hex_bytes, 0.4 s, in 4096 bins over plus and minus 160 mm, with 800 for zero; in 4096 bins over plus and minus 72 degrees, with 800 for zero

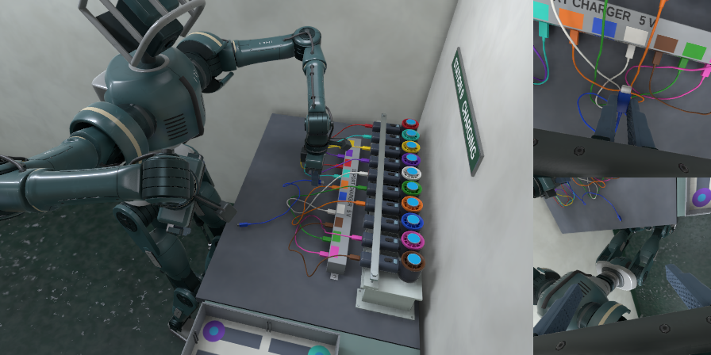R -146 542 507, -2 81 59, -22 57 -79, 110. L 143 851 872, 5 100 -2, -24 -1 -97, 14. Base. Camera 1012, -1 69 72, 100 1 0

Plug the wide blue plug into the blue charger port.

8008008008008008000008107E4858800800800FFF800800800
